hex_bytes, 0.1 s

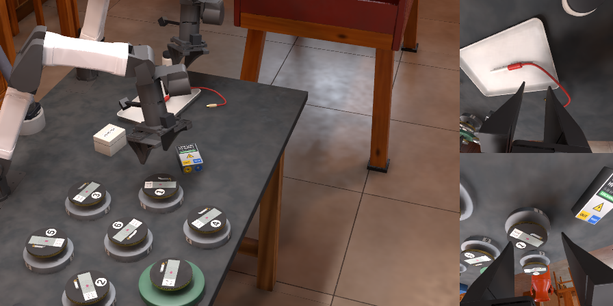R -179 1013 1382, 19 96 -20, 64 3 76, 75. L -140 1020 1834, -7 97 -24, 85 19 49, 35. Camera 1115, 0 59 81, 100 -1 0

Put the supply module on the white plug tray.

8398DA80581C7898DE0007FC7CE82185E7B6980888
